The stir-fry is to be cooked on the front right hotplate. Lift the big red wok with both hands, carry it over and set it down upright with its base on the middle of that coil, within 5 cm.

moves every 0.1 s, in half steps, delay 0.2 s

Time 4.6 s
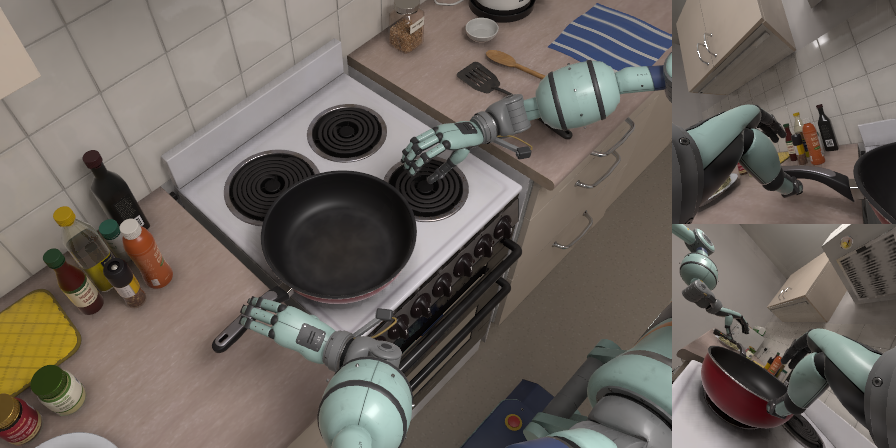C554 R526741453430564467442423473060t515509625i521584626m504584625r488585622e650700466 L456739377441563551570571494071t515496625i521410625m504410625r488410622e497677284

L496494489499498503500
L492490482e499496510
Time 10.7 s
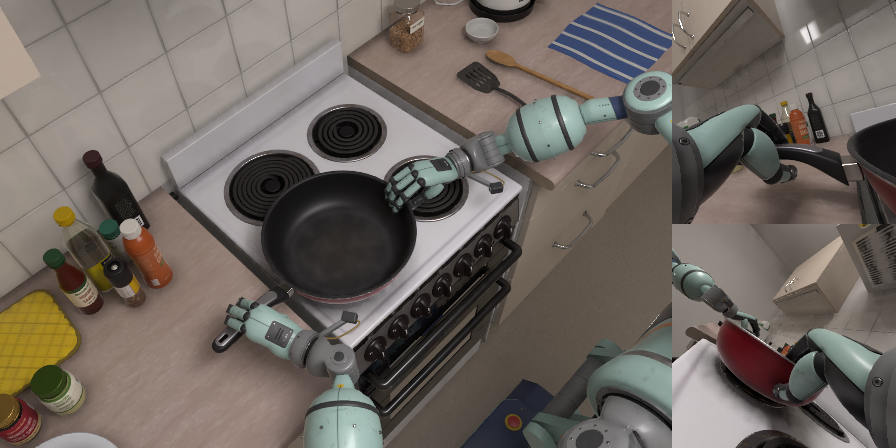C554 R515762448431565467442424472012t515533625i521562625m504558626r488565622e636714465 L443755388444563555569571489023t515475625i521438626m504437625r488435622e496738274

Rt500506500 Lt500494500i500506500m500505500
Rt501513495i500494498m500494497r500497499 Lt499494500i500506500m500505500
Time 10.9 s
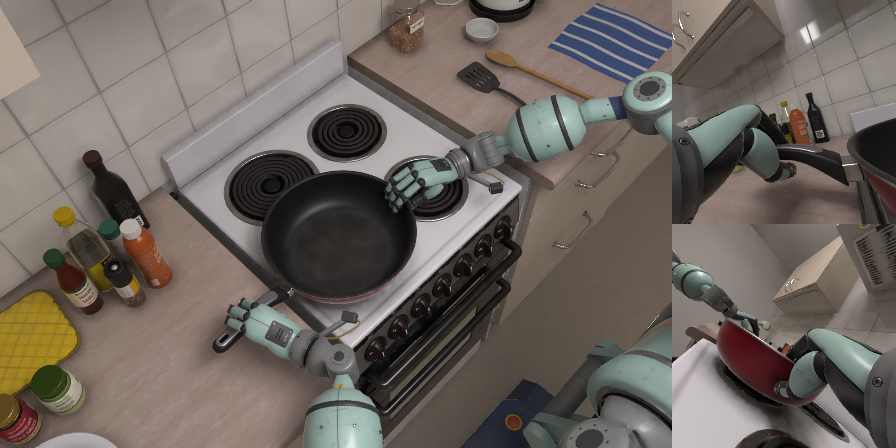C554 R515762448431564467442424472007t515537625i521562625m504556627r488564622e636715465 L443755388445563555569571489014t515471625i521443626m504441626r487435622e496738274

Rt503525489i499486495m500488496r500495498 Lt499494500i500502500m500505500
Rt505534481i499480492m501485494r500493498 Lt500497499i500504498m500501499r500501500
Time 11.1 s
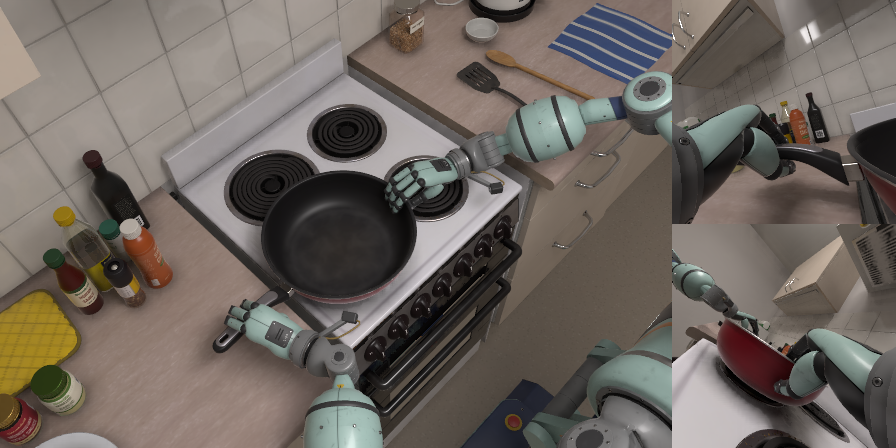C554 R515762448431565467442424472007t515538625i521562625m504557626r488564622e636715465 L443755388444563555569571489009t516468625i521445626m504443626r488434622e496738274

Rt505532482i499484493m501486493 Lt502484495i499514495m500503498r500503499
Ri499486495r501494498 Lt505470487i498521490m500506496r500504499
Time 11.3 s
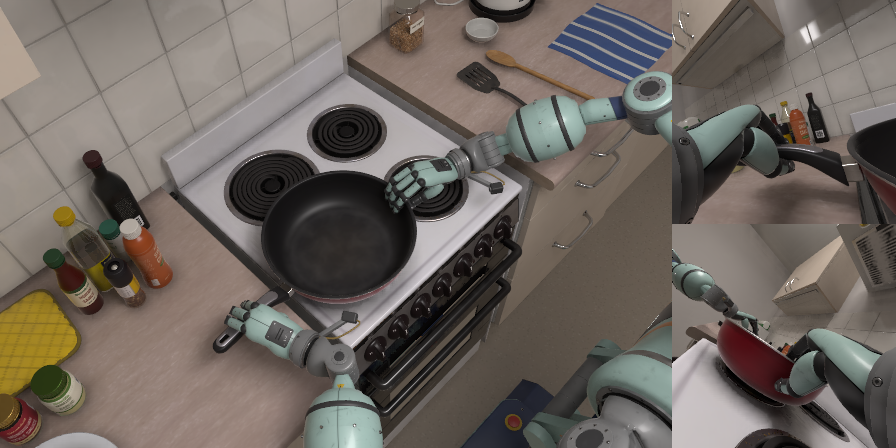C554 R515762448431565467442424472003t515540624i521559624m504556626r487564622e636714465 L443755388444563555569571489008t514468625i521443627m504446626r488435622e496738274

Rt505532483r501494498 Lt506462481i497525487m500508495r500505498
Rm502486493r501494498 Lt506465483r500504499
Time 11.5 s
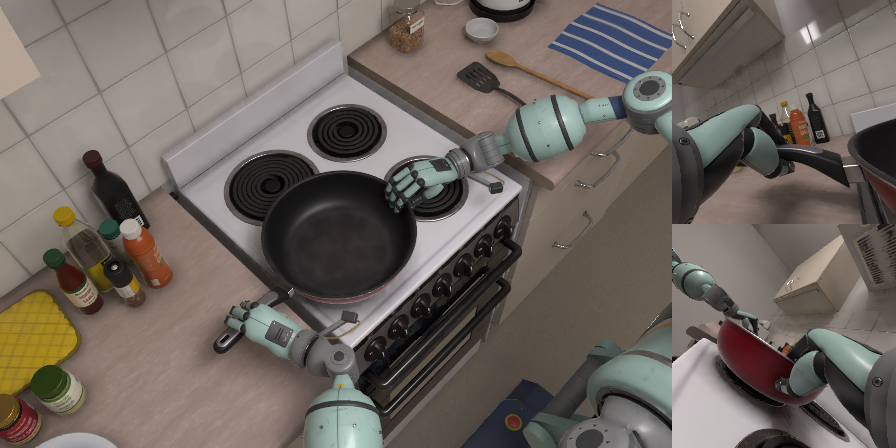C554 R515762448432565468441424472000t515541624i521556623m503555626r487563622e636714465 L442754388444563555569571489005t514467625i522445627m504448624r488436621e496738274

Lt505472487i497520490r500505499
R504496498 Lt505475488
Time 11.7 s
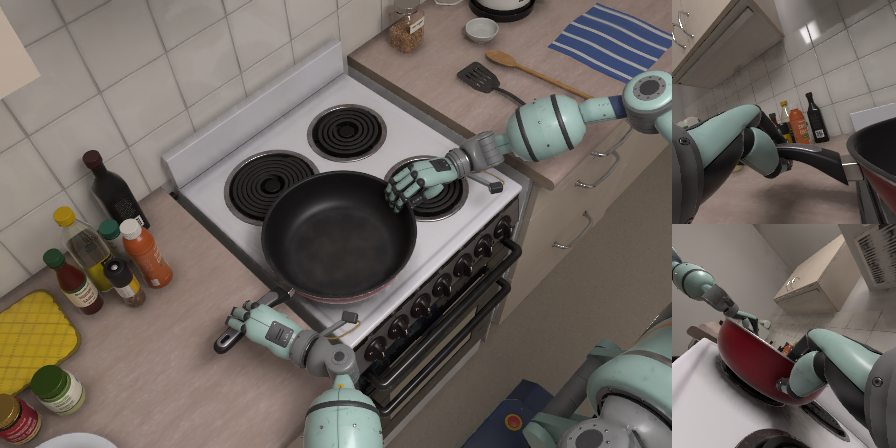C554 R515762448432565467441424471000t514541623i520556623m502555626r488563622e636714465 L443755388445563555569571489000t515460622i522450625m504451622r488438621e496738274

R504490498 L502486495t506475488
R504480498 L503476496
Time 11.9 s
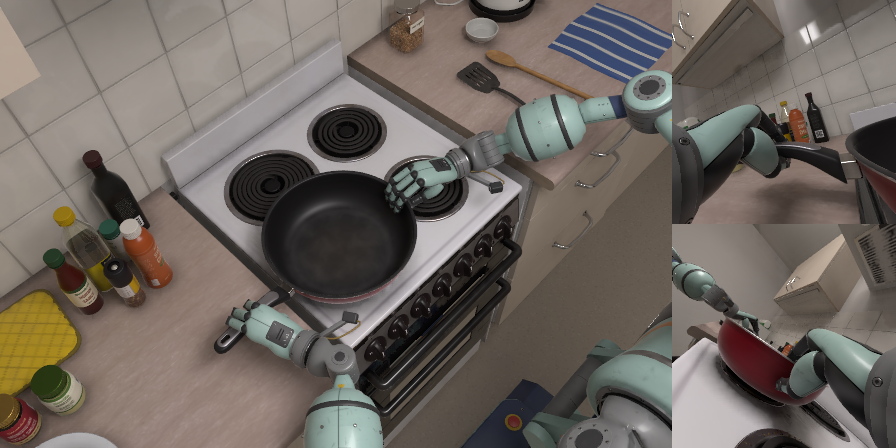C554 R515762448432565468441424471000t514540624i520556623m504554626r488562622e636714465 L443755388444562555569572489000t514458621i522451624m504452621r488439621e496738274

R507460501 L504458498i497520490m501504499r501505499
R513442502 L510444501502498499500
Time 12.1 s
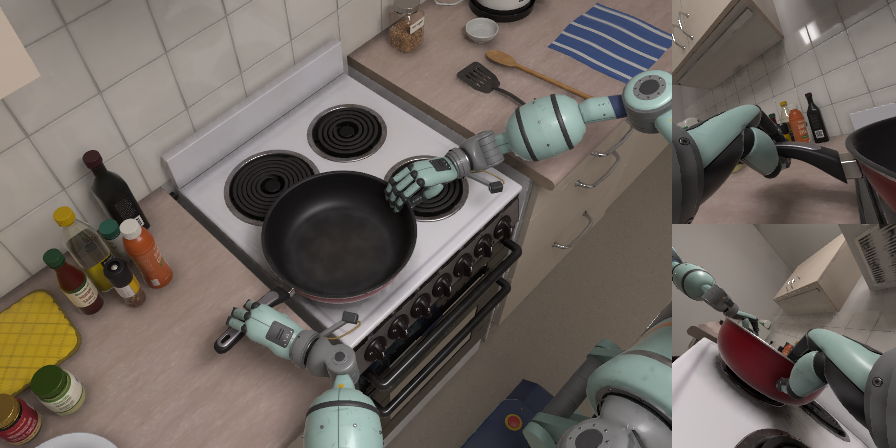C554 R515762448432566468441425471000t515540624i519556623m504554626r488562622e636713465 L443755388444562555569572488000t514458621i522450625m504452621r487439621e496738274

R518434508 L518438504
R523440512 L521442509
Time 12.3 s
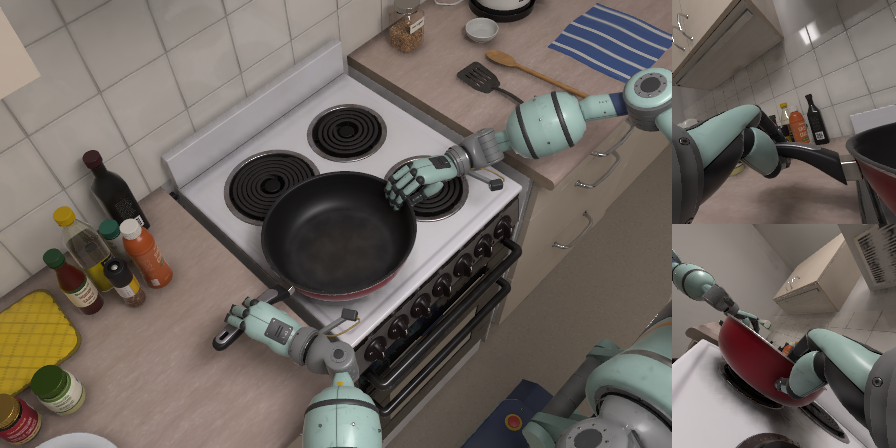C554 R515759448432566467441425472000t516540624i519556623m504554626r488562621e637712465 L443752389444563555569572488000t514458621i522450625m504452622r488439621e495737274

R524456514e497484499 L520458512
R521472513e495492498 L517472511
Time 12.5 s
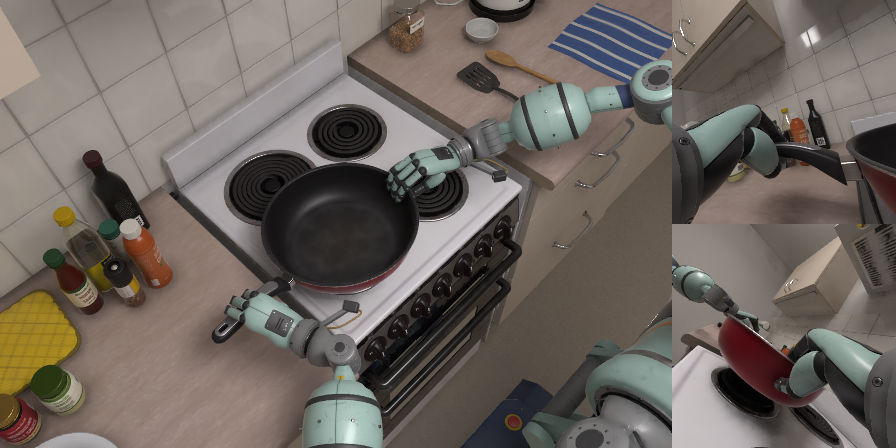C554 R516753449432566467441425472000t516540624i519556623m504554626r488562621e639707465 L444746390444562555569572489000t514458621i521450625m505452622r488440621e495736275

R513484507e487502498 L512486505
Lt508475488m500504497r500505498
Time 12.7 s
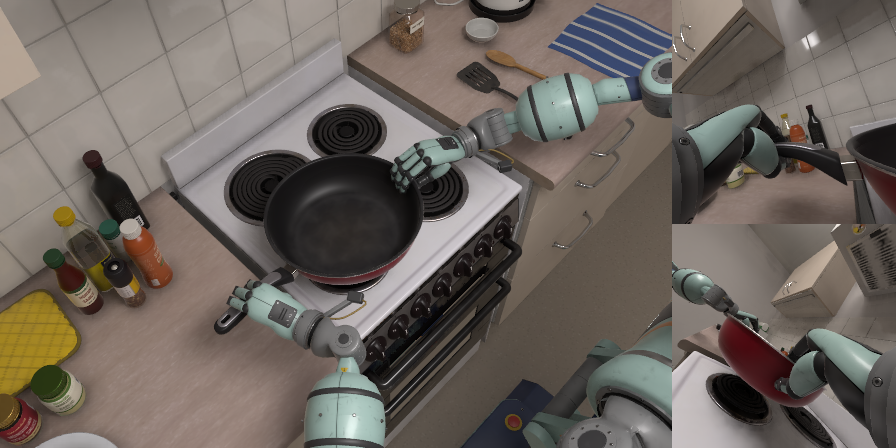C554 R518748451432566467441425471000t516540624i519556623m504554626r488562621e641704466 L446741391444562555569572489000t514458621i521450625m505452622r488440621e494735277

R505492497t503533482i501488495m501487492
hold
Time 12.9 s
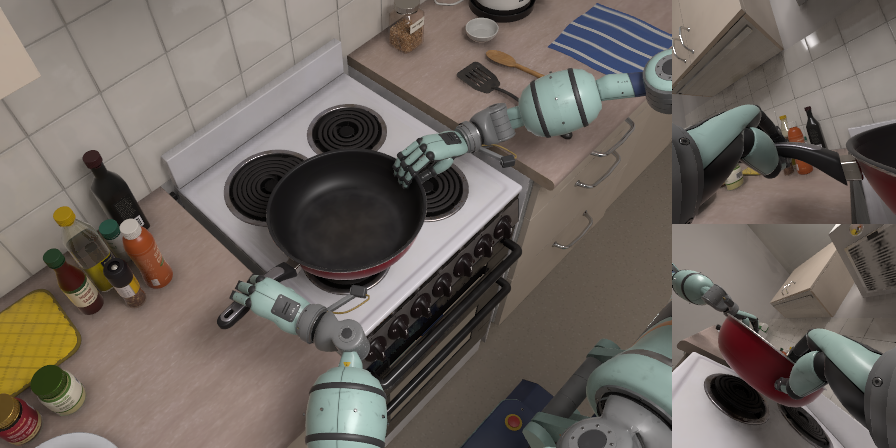C554 R519747452432566467441425471000t516540624i519556623m504554626r488562621e642702466 L447740393444562555569572489000t514458621i521450625m505452622r488440621e494735278

hold
Ri500489496
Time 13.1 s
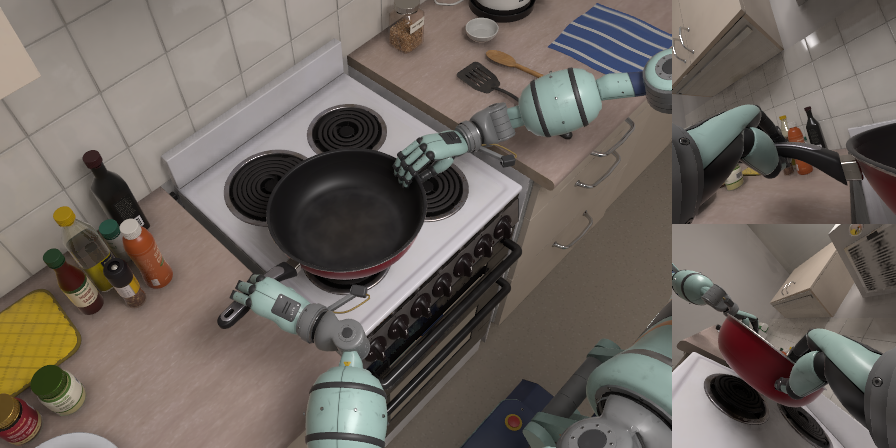C554 R519747452432566467441425471000t516540624i520556623m504554626r488562621e642702466 L447740392444562555569572489000t514459621i521450625m505452622r488440621e494735278

R514492504 L510492501
R524488514 L523488512
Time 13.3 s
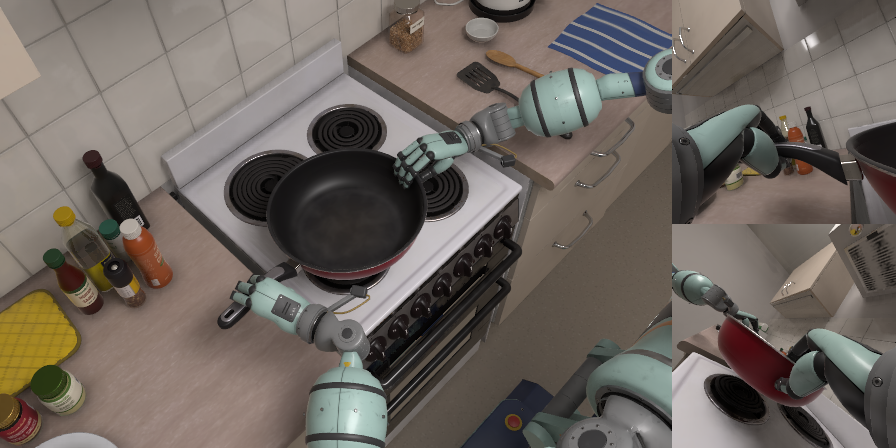C554 R519747452432566467441425472000t516540624i521556623m505553626r488562621e642702466 L447740392444562555569572488000t514459622i521450625m505452622r488440620e494735278

R543482533 L542482531502498499500e489518559
R566478553501502506500 L563480552e488524582
